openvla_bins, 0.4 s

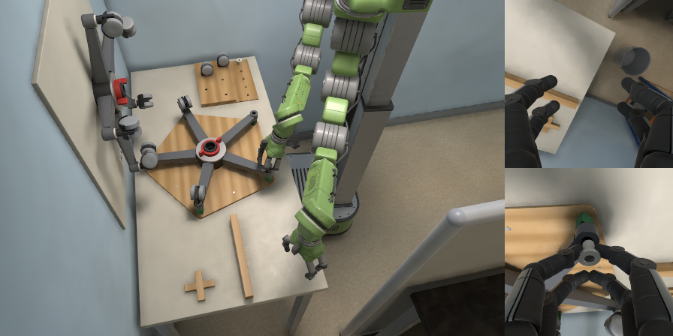R 46 -8 1425, -28 62 73, 20 78 -59, 10, tips 18 -13 147, 18 14 146, -18 6 144, -18 -6 144. L 145 261 1110, -1 57 82, 56 68 -46, 78, tips 18 47 146, 18 -47 147, -18 -47 146, -18 47 147. Base. Camera 1259, 1 -57 -82

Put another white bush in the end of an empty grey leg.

128 128 130 127 126 130 0 128 128 128 128 128 128 128 128 128 128 128 128 128 128 128 128 128 128 159 128 128 128 128 128 128 128 128 128 128 128 128 128 128 128
